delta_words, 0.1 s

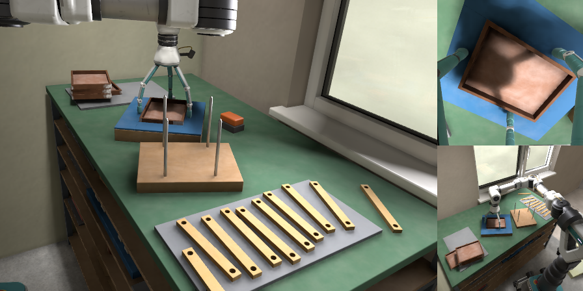R -134 432 1134, 0 100 3, -2 3 -100, 164, tips 0 -88 200, 76 44 200, -76 44 200. Base. Camera 1290, 4 44 90, 100 -8 0

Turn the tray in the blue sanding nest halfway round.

R right 0 tipaway 0 close 18t500511499i492495499m509495499 B500500500
